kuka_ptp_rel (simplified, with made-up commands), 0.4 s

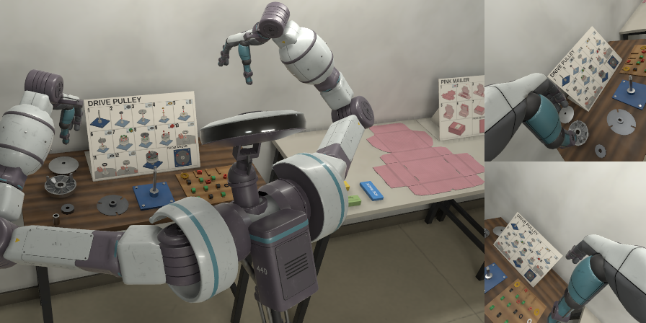R joints 112 65 -39 116 -101 107 -139, 618 -359 486, 0 0 -100, 100 0 0, 119, tips 21 -14 152, 30 130 154, 6 130 155. L joints 98 43 -44 101 76 -87 3, 771 167 308, 0 1 -100, -72 70 0, 57, tips 22 -19 154, 30 -96 155, 6 -96 154. Torso joints 421. Camera -622 759 1326, 58 -57 -59, -62 -77 13

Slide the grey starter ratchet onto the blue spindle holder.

L: PTP_REL {A1 -8.80, A2 2.25, A3 0.79, A4 -1.93, A5 5.75, A6 4.76, A7 -19.59}
L: GRIP(56.0)
L: SET_thumb({thumb_x 0.0, thumb_y -0.3, thumb_z 0.0})
L: SET_index({index_x 0.0, index_y -2.4, index_z 0.0})
